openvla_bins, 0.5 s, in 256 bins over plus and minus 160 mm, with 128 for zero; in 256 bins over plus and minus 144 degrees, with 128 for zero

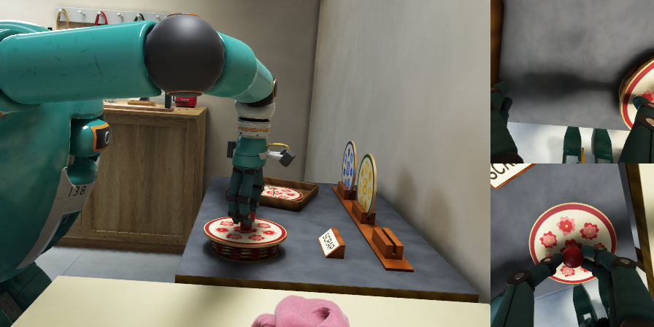R 3 93 877, -7 98 21, -39 16 -91, 25, tips 0 -22 145, 12 21 146, -12 20 147. L 5 88 1030, -6 96 26, -4 26 -97, 126, tips 0 95 132, 12 -93 134, -12 -94 134. Base. Camera 338, 6 -98 -20

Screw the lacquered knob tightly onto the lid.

128 128 128 127 141 131 14 128 144 120 128 115 122 128 116 123 128 128 128 128 128 128 255 128 128 128 128 128 128 128 128 128 128 128 128
